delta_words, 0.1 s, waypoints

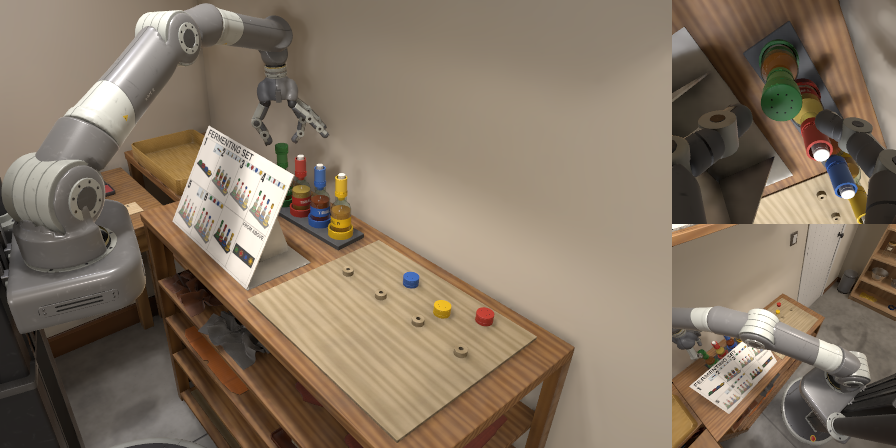R -153 562 1457, 4 100 1, 99 -4 14, 53, tips 0 -39 176, 30 122 158, 0 37 178, -30 122 159. Base. Camera 796, 0 50 86, 100 -1 0

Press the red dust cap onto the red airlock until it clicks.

R right 47 up 15 near 79 tipnear 1 ccw 9 open 1t500500499i500502498m500500500r500502498 B500500499
